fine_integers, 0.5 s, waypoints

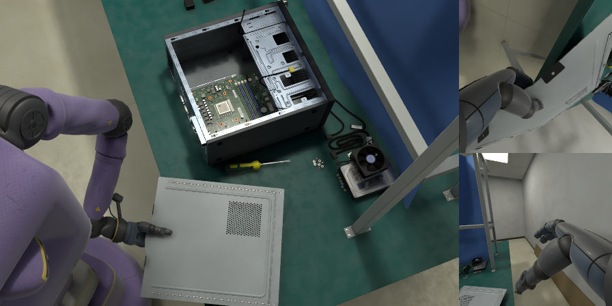R 470 -92 480, 21 76 -61, 92 6 39, 83, tips 17 -11 104, 26 92 107, 7 92 107. L 313 280 34, 93 29 20, -19 -8 98, 0, tips 17 -34 105, 26 -46 106, 7 -46 106. Camera 563 15 1400, -13 37 -92, 91 42 3
47011,-9216,47995,-15662,-20109,-11576,8260,1669,-1083,10422,2632,9176,10656,718,9176,10656,31349,27994,3412,9349,12486,15567,0,1723,-3394,10461,2632,-4552,10647,718,-4555,10648

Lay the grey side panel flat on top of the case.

47005,-9249,47988,-15668,-20118,-11573,8260,1666,-1081,10422,2632,9174,10657,718,9174,10657,31493,28035,8764,8190,10944,16394,13,2205,-6547,8571,2632,-2094,8983,718,-2958,9849
